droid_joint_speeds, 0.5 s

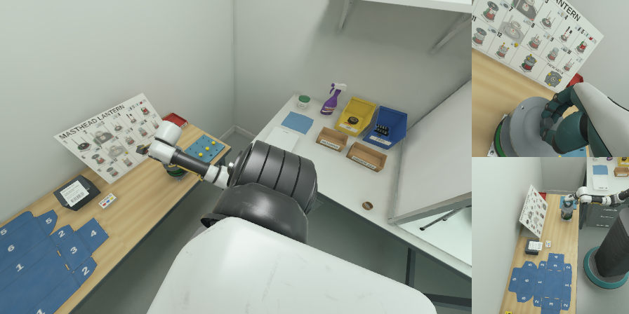R joints 8 22 107 3 -81 32, 472 -379 975, 2 -1 -100, 89 -46 2, 11, tips 15 34 123, 24 59 125, 5 60 124, -10 43 56, -22 42 51. Torso joints 460. Base. Head -69 54. Camera 18 -73 1553, 22 -55 -81, -93 -37 0

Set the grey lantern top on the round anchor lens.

[-0.01, 0.00, 0.00, 0.00, 0.01, 0.00, 1.00, -0.001, -0.007, 0.004, 0.001, 0.003, 0.002, 0.000, 0.004, 0.002, 0.000, 0.000, 0.000, 0.000, 0.000, 0.000, 0.000, 0.000, 0.000, 0.000, 0.00, 0.00]
